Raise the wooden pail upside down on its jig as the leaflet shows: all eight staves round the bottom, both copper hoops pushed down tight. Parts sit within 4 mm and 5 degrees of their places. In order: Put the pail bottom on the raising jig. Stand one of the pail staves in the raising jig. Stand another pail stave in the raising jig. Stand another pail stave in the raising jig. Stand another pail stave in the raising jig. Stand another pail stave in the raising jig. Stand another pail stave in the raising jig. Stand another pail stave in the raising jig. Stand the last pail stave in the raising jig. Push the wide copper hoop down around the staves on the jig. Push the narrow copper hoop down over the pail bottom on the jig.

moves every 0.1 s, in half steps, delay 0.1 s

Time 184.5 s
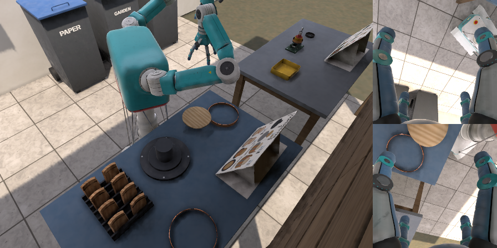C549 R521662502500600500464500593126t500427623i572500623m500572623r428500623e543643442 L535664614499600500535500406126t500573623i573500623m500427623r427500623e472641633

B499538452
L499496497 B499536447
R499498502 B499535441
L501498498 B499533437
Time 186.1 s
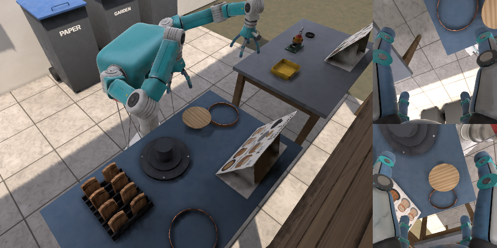C549 R486662448501600500546499589126t500427623i572500623m500572623r428500623e457643392 L579663513499600501454500411126t500573623i573500623m500427623r427500623e552641572

B507497434
B506495440
B505493449
B504491458
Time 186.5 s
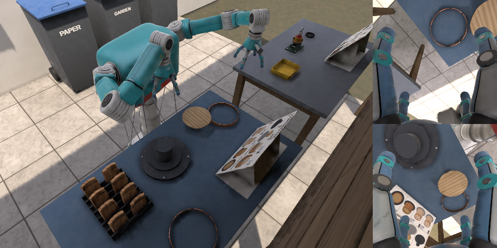C549 R475662441501600500561499579126t500427623i572500623m500572623r428500623e436643391 L578664487499600501438500421126t500573623i573500623m500427623r427500623e562641550

R500498500 L499498503 B503489467
B503487473
B502486481
B500485491
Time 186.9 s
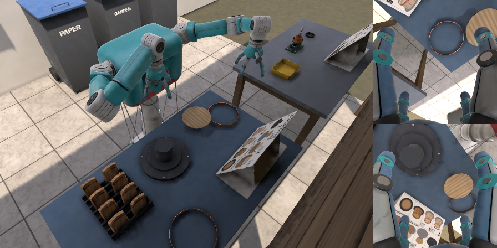C549 R470663437501600500568499573126t500427623i572500623m500572623r428500623e426644392 L576664474500600501431500427126t500573623i573500623m500427623r427500623e566641539

R499496506 L499496506
hold
hold
hold
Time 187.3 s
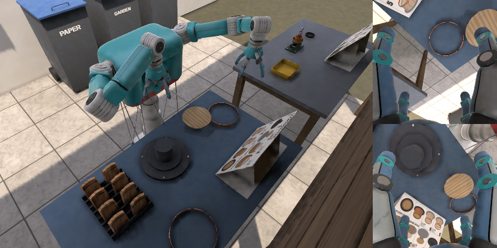C549 R470662438501600500568499573126t500427623i572500623m500572623r428500623e426643392 L576664475500600501431500427126t500573623i573500623m500427623r427500623e567641539

hold
hold
hold
hold
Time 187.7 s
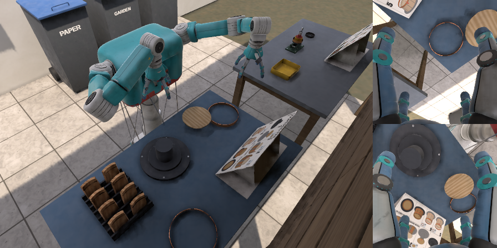C549 R469662438501600500568499573126t500427623i572500623m500572623r428500623e426643392 L576664474500600501431500428126t500573623i573500623m500427623r427500623e567641539

B500500500
B500500495
B501500484
B501500474
